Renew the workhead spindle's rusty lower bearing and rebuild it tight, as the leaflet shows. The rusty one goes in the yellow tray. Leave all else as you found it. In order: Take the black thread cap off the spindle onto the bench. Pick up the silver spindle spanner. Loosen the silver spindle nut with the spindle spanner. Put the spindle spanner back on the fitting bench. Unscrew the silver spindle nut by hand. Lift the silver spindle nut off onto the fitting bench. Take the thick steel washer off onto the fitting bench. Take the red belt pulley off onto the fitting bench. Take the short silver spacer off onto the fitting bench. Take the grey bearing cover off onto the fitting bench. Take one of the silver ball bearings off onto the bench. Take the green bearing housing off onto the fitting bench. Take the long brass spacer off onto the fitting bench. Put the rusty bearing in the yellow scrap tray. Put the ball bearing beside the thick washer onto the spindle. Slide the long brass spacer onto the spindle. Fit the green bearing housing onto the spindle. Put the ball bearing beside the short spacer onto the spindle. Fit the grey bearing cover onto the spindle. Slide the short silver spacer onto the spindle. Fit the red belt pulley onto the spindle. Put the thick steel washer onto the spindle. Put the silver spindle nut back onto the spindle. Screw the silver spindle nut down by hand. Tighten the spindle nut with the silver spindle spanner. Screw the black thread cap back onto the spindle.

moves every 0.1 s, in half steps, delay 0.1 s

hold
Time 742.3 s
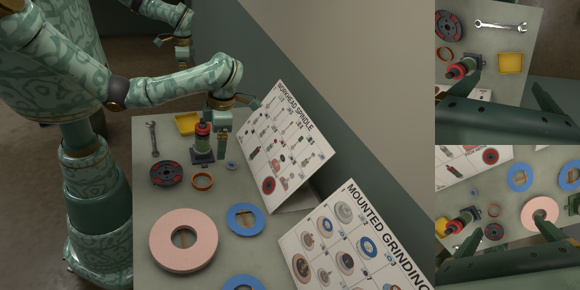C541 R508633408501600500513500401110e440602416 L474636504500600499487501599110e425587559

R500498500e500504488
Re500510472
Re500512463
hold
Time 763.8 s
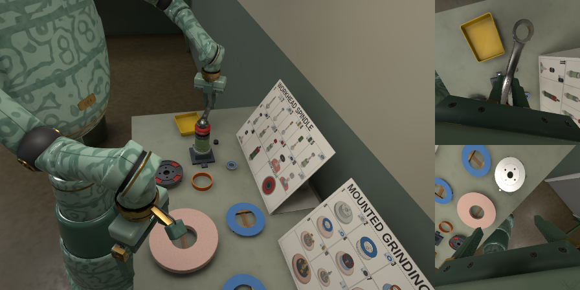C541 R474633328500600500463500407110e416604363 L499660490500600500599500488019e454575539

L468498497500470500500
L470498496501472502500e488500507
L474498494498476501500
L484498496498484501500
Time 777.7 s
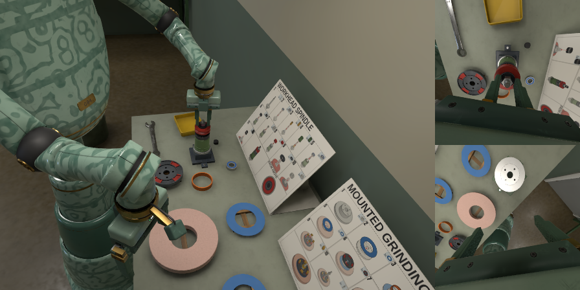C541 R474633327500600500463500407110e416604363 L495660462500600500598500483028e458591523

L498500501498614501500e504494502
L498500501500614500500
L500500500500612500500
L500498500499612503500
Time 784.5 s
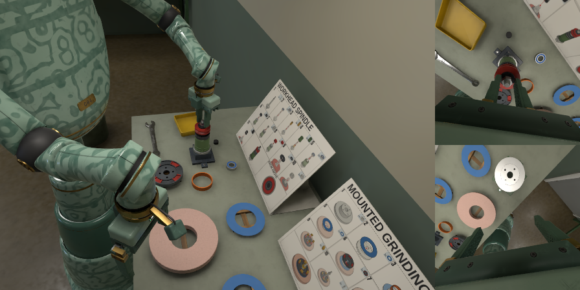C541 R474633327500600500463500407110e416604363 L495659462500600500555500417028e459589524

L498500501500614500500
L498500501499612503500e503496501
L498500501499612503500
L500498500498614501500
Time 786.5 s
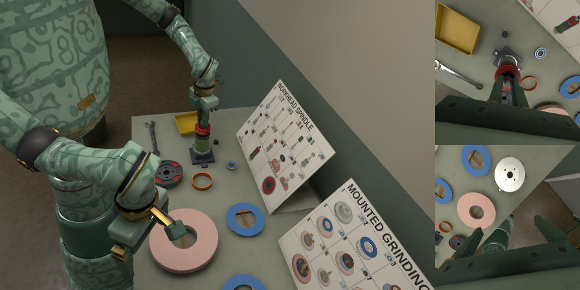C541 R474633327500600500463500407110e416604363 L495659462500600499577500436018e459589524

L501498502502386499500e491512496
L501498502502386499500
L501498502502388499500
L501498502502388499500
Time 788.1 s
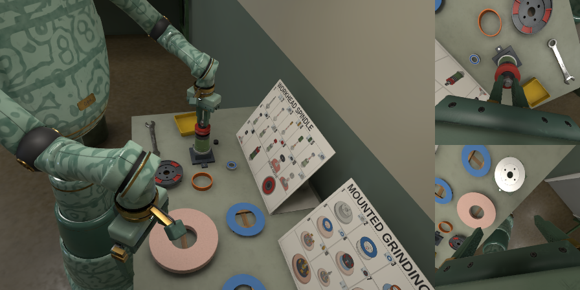C541 R474633327500600500463500407110e416604363 L495659462500600500407500537018e450599520

L502498499502478499500
hold
hold
L500498500500502500510
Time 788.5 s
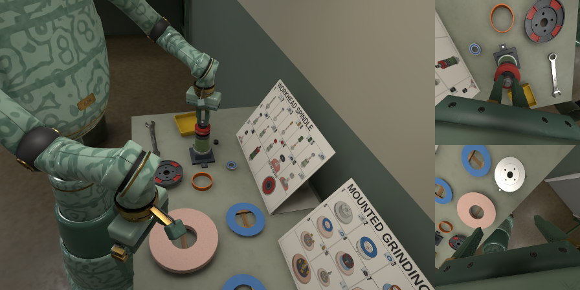C541 R474633327501600500463500407110e416604363 L495659462500600500404499527018e450599519

hold
hold
hold
L500500500500508500500
L500500500500548500500
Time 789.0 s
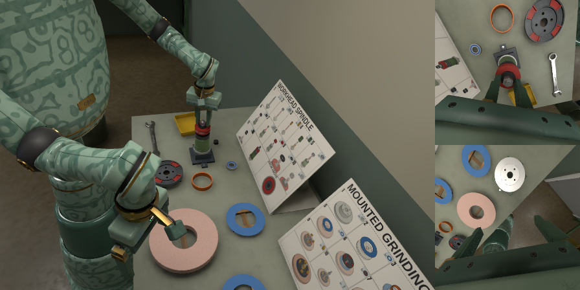C541 R474633327501600500463500407110e416604363 L495659462500600500405500530028e451599519

L500498500500592500500
L500498500500610500500e508492507
L497500499500612500500
L497500499499614503500
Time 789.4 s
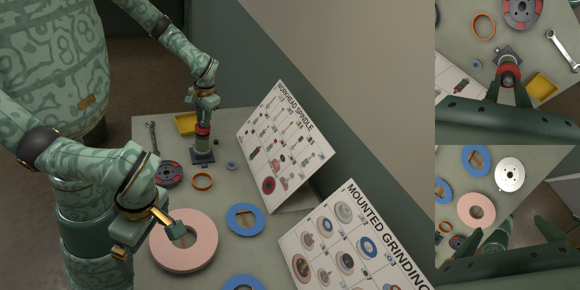C541 R474633327500600500463500407110e416604363 L495659462500600500444500583028e452597521

L498498501499614503500
L498500501501614502500
L500500500500612500500
L500498500498612501500e505492504
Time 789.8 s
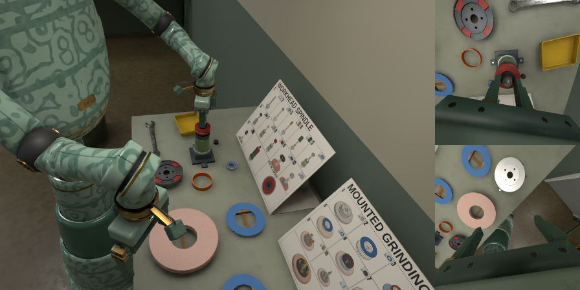C541 R474633327500600500463500407110e416604363 L495659462500600500527499596028e455594522

L500498500499614503500
L498500501501614502500
L500500500500612500500
L500500500498612501500
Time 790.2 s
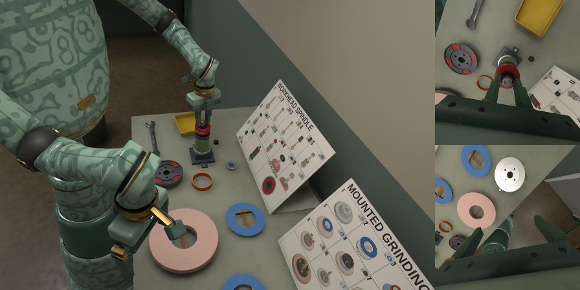C541 R474633327500600500463500407110e416604363 L495659462500600500591500541028e457592523

L498498501500614500500
L498498501500614500500
L498500501501614502500e504496500
L500500500499612503500
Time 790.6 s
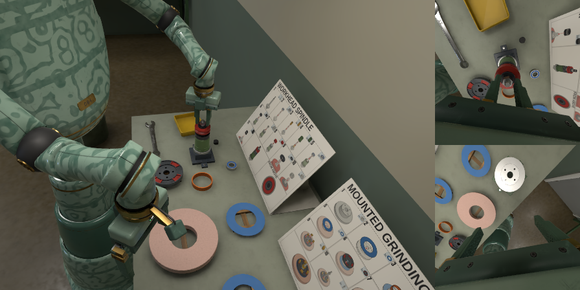C541 R474633327500600500463500407110e416604363 L495659463500600500590500456028e458590524

L499500498498612501500
L500498500500614500500
L500498500500614500500
L498500501498612501500
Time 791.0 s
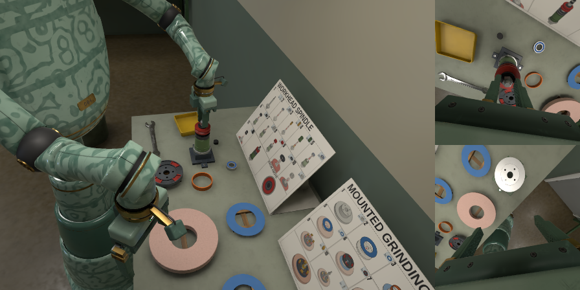C541 R474633327500600500463500407110e416604363 L495659462500600500524500403028e460588524

L498500501499612503500
L500498500500614500500e502498499
L500498500500606500500
L498500501500564500500
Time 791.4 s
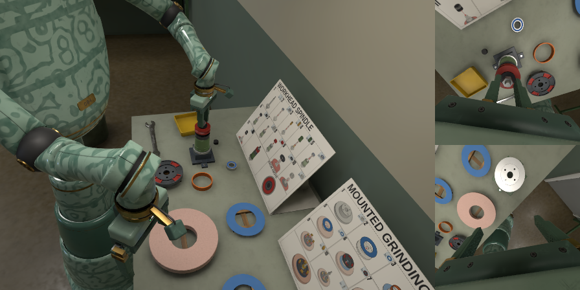C541 R474633327501600500463500407110e416604363 L495659462500600500442500418028e461587524

L498500501500522500472
hold
hold
hold
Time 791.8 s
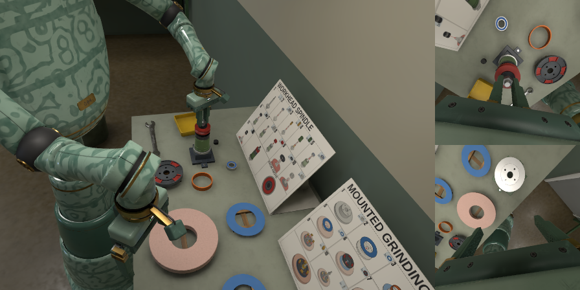C541 R474633327500600500463500407110e416604363 L495659462500600500428500431018e461586524

L500498500500490500500
L500498500500450500500
L500498500500410500500
L500498500500392500500
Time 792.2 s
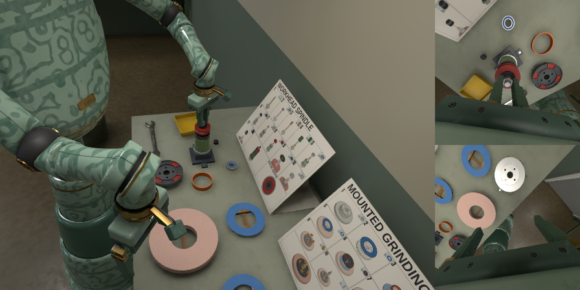C541 R474633327500600500463500407110e416604363 L495659462500600500457500410018e461587524

L500498500501388497500
L500498500501386497500
L501498502502386499500
L501498502502386499500e491512496
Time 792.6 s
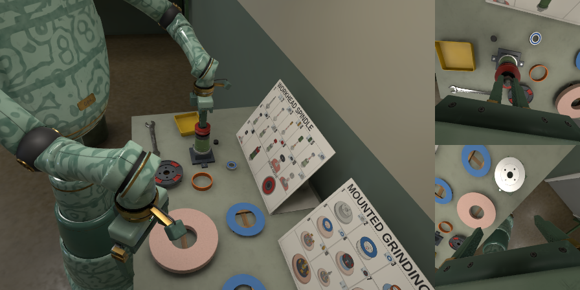C541 R474633327500600500463500407110e416604363 L495659462499600500542500409018e460588524

L501498502501388497500
L501498502502388499500
L501498502502386499500
L501498502502386499500
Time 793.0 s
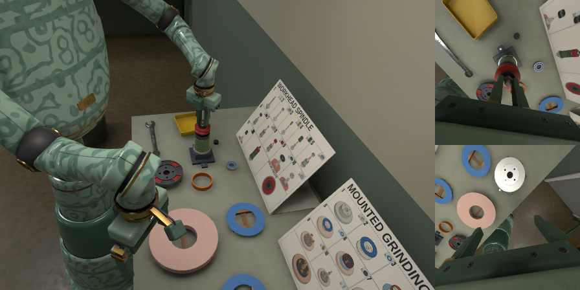C541 R474633327500600500463500407110e416604363 L495659462500600499596500474018e458590524

L501498502502388499500
L501498502502388499500e491512496
L501498502502386499500
L501498502502386499500
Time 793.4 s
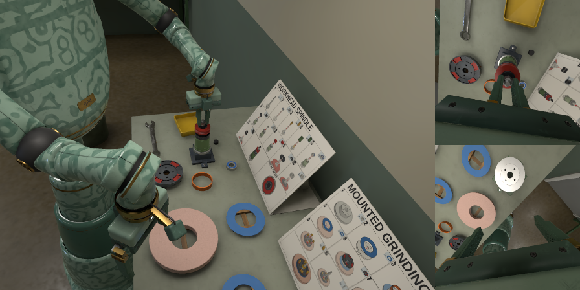C541 R474633327500600500463500407110e416604363 L495659462500600499582500557018e456592523

L501498502502388499500
L498498501502388499500
L500498500502386499500e489514493
L500498500502386499500
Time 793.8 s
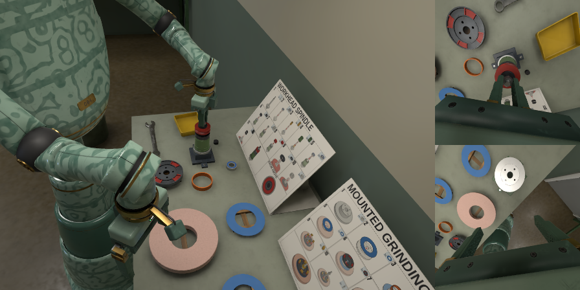C541 R474633327500600500463500407110e416604363 L495659462500600500509500600018e454594522

L500498500501388497500
L500498500501388497500
L500498500502386499500
L500498500502386499500e488516491
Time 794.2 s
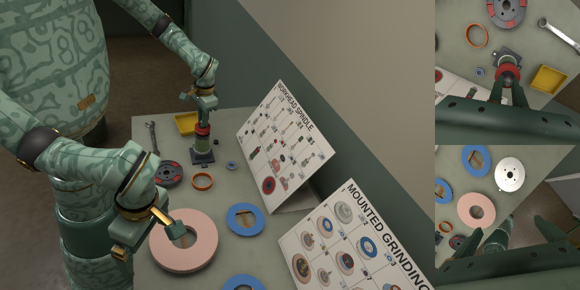C541 R474633327500600500463500407110e416604363 L495659462500600500430500571018e452597521

L500498500501396497500
L500498500502436499500
L500498500502478499500
hold
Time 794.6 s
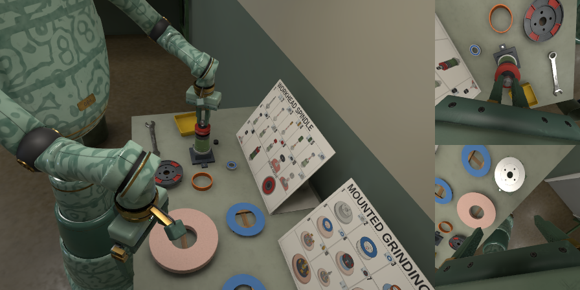C541 R474633327501600500463500407110e416604363 L495659463500600500404500528018e450599520

L502498499500500500500
hold
L502498499500500500510
hold
hold
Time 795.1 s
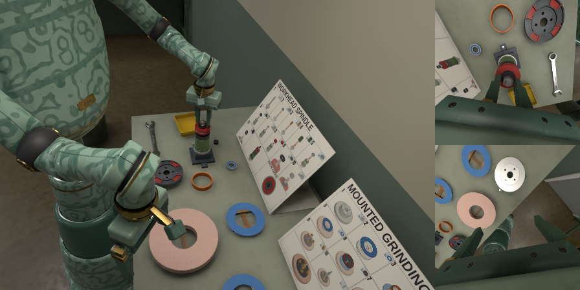C541 R474633327500600500463500407110e416604363 L496659462500600500404500528028e451599520

L497500499
L497500499500508500500
L498500501500548500500
L498498501500592500500
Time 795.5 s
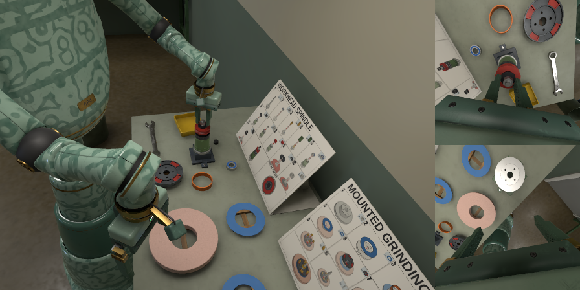C541 R474633327501600500463500407110e416604363 L495659462500600500410500543028e451598520

L498498501500610500500
L500500500499614503500
L500500500499614503500
L497500499500612500500e505492504
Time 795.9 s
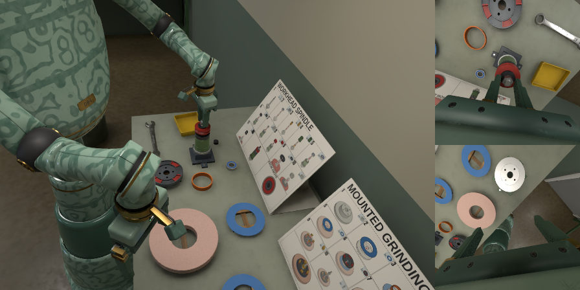C541 R474633327500600500463500407110e416604363 L495659462500600500474500597028e454595522

L500498500500612500500
L500498500501614502500
L498500501499614503500
L498500501499614503500
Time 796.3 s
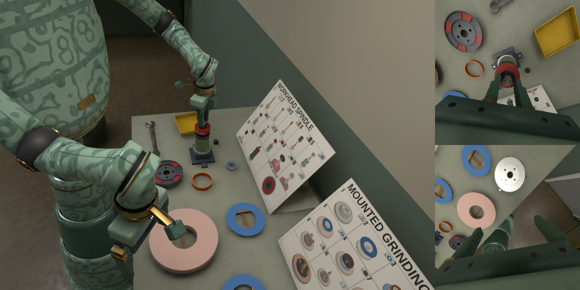C541 R474633327500600500463500407110e416604363 L495659462500600500557500582028e456593523

L500498500500614500500e504494502
L500500500500612500500
L500500500498612501500
L500498500499614503500
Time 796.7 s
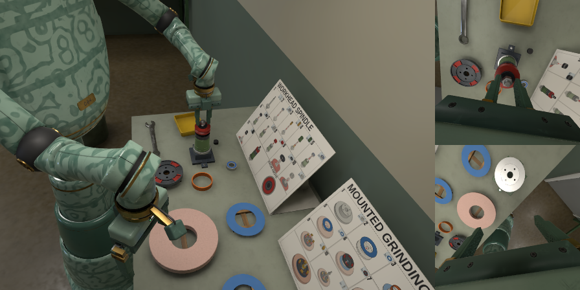C541 R474633327501600500463500407110e416604363 L495659462500600500600500509028e457591523

L497498499501614502500
L498500501500612500500
L500500500498612501500
L498500501498614501500e503498501
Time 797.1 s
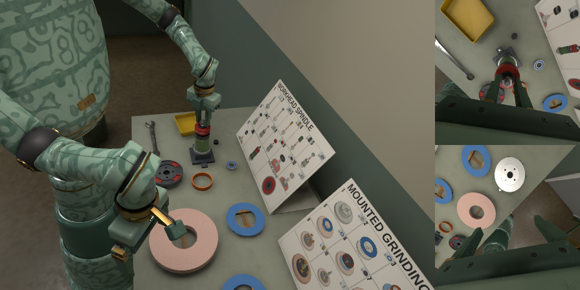C541 R474633327500600500463500407110e416604363 L495659462500600500571500430028e459589524

L500498500500614500500
L500498500500612500500
L500498500498612501500
L498500501499614503500
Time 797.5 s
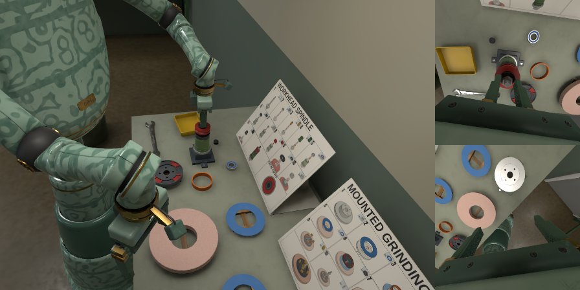C541 R474633327500600500463500407110e416604363 L495658462500600500492500400028e460587524

L498500501500614500500
L500498500500604500500
L498500501500564500500
L500500500500522500472
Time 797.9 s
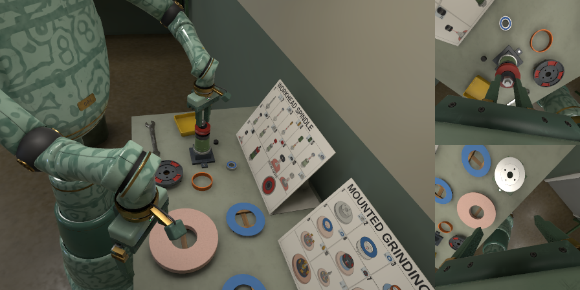C541 R474633327500600500463500407110e416604363 L495659462500600500429500430028e462586525

hold
hold
hold
L500498500500492500500
L500498500500452500500
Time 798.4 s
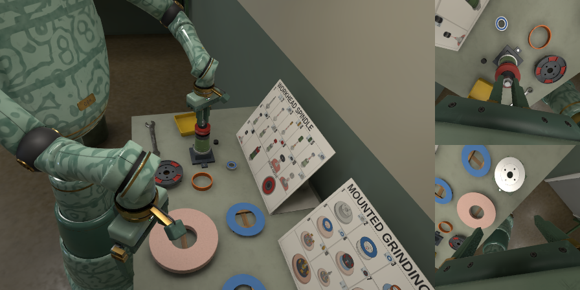C541 R474633327500600500463500407110e416604363 L495659462500600500428500431018e462586524

L500498500500408500500e492510498
L500498500499390498500
L500498500501388497500
L500498500502386499500
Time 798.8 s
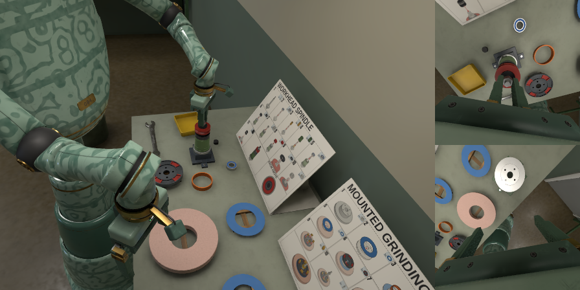C541 R474633327500600500463500407110e416604363 L495659462500600500488500401018e460588524

L501498502502386499500
L501498502501388497500
L501498502501388497500
L501498502502386499500e493512495
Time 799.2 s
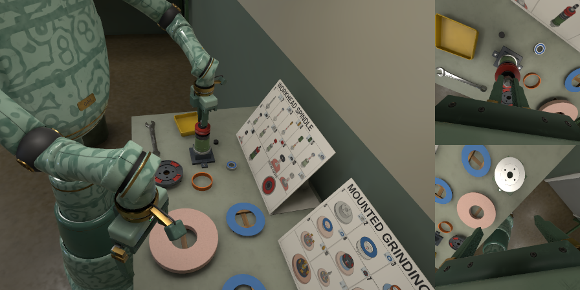C541 R474633327500600500463500407110e416604363 L495659462500600499568499427018e459589524

L501498502502386499500
L501498502502388499500
L501498502502388499500
L501498502502386499500
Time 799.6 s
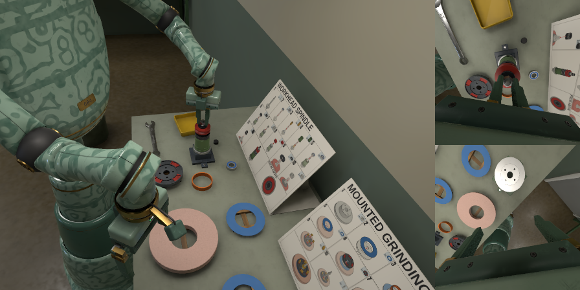C541 R474633327500600500463500407110e416604363 L495659462500600499600500505018e457591524

L501498502502386499500e490512494
L499498503502388499500
L499498503502388499500
L498498501502386499500
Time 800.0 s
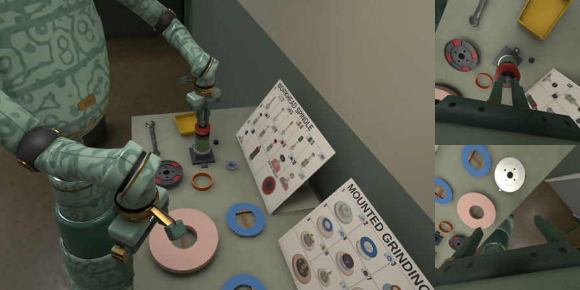C541 R474633327500600500463500407110e416604363 L495659462500600499560501580018e455593523

L498498501502386499500
L500498500502388499500
L500498500502388499500e489514493
L500498500502386499500
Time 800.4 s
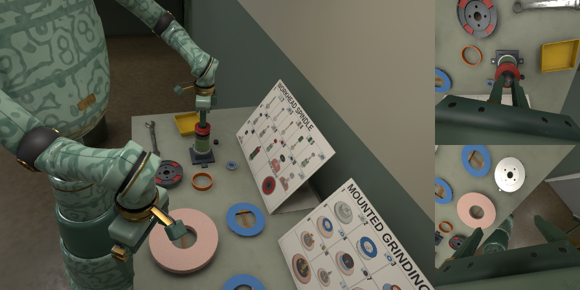C541 R474633327500600500463500407110e416604363 L495658462500600500478500598018e453595522

L500498500502386499500
L500498500501386497500
L500498500501394497500
L500498500502436499500
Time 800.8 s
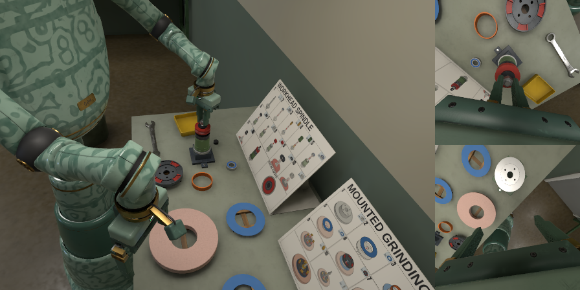C541 R474633327500600500463500407110e416604363 L495658463500600500411500546018e451597521

hold
L501498497500496500500
hold
hold
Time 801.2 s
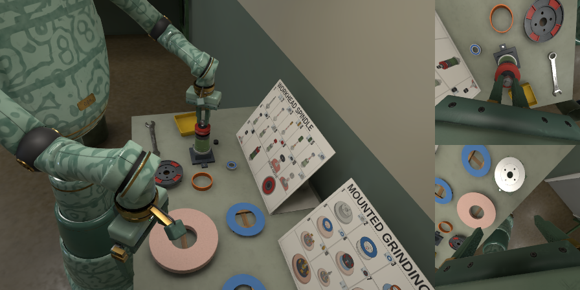C541 R474633327501600500463500407110e416604363 L495658463500600500404500528018e451598520

L500498500500502500510
hold
hold
hold
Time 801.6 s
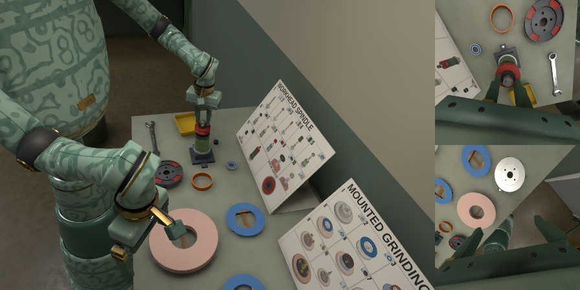C541 R474633327500600500463500407110e416604363 L495658462500600500404500528028e451598520

L499500498500508500500
L499500498500548500500e500500500
L497500499500592500500
L498500501500610500500
